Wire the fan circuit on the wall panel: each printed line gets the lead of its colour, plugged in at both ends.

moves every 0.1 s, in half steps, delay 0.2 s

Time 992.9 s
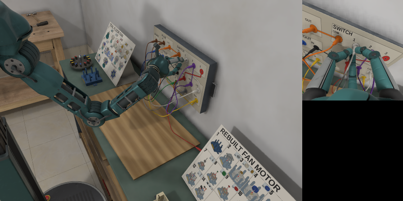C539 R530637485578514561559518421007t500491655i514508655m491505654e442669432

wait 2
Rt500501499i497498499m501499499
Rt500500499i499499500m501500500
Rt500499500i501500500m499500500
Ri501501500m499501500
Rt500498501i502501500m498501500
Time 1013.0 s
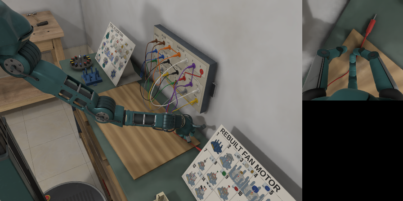C539 R546723448530594517428534440013t500475653i509505652m492505652e452659428

R447502489m496502502
R447504492m499501502
R447504492m502499502
R445504493m504498501
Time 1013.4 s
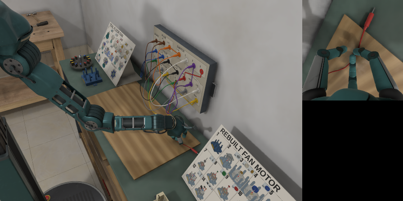C539 R536723446531594517428534440015t500475653i509505652m489506652e441670427

R445504496m504498501
R445504498m502499500
R444504501m499500500
R444504501m496502499
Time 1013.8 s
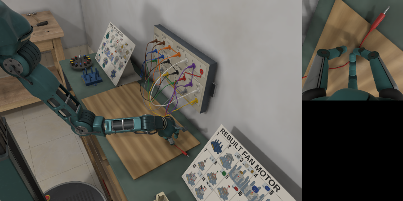C539 R525723445531594517428534440012t500475653i509505653m494504653e430677426

R446504503m495503499
R445504506m497502500
R445504508m499501500
R446504510m500500501
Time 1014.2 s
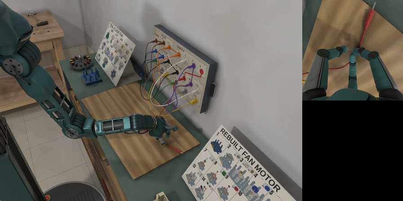C539 R515723445531594517428534440013t500475653i509505652m492505652e420682427

R448504512
R450504512
R458504511
R474504509
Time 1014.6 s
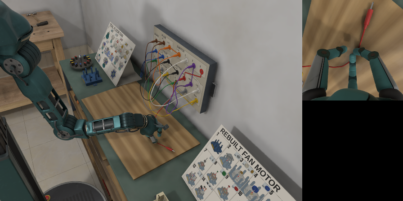C539 R505723447531594516428534440013t500475653i509505652m492505652e410685427

R490502503
R502496499
R512488496
R524470488
